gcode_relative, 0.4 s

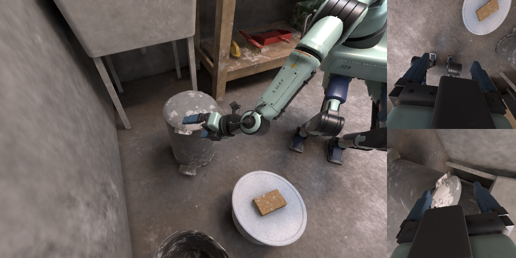R 435 -564 423, -6 -84 -53, 26 -53 81, 94. L 360 -54 599, 0 0 -100, 0 -100 0, 94. Camera 798 -385 919, -56 -29 -78, -41 91 -4

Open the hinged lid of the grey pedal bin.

T1 G91 G1 X2.5 Y-15.6 Z-28.1 A-3.1 B-1.4 C1.1 S94.0
